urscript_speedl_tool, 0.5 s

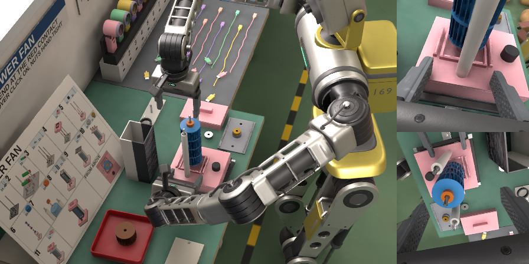R -97 1186 1155, 0 100 0, -95 0 31, 90. L -88 1399 1095, 29 42 86, 95 0 -32, 73. Base. Camera 1459, -3 74 67, 100 4 0

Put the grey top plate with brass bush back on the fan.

speedl(in_tool([0.051, 0.182, 0.056, 0.00, 0.00, -0.02]), a=5) # right
rq_move(46) # right
speedl(in_tool([0.000, 0.000, 0.000, 0.00, 0.00, 0.00]), a=5) # left
rq_move(87) # left
set_base([0.000, 0.000, 0.000])
